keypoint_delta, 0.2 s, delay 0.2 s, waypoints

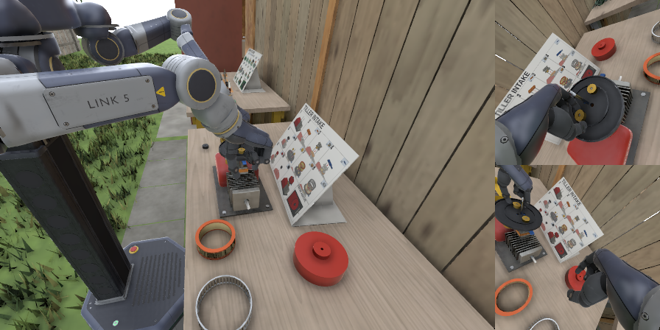R 0 285 406, 0 100 0, 80 0 60, 22, tips 14 21 125, 16 72 125, 7 43 74, -10 41 66, -22 39 60. L -32 385 742, -1 100 1, -90 -1 43, 14, tips 15 -27 124, 15 -68 126, 7 -44 63, -10 -41 57, -22 -42 51. Base. Camera 606, 1 56 83, 100 -1 0

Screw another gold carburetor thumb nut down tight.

R500500499497499499504499504t499499500i500500500m500500500r500500500l500500500 L502499501494500472505500525t500502500i500499500m500500507r500499505l501502505 B500500500
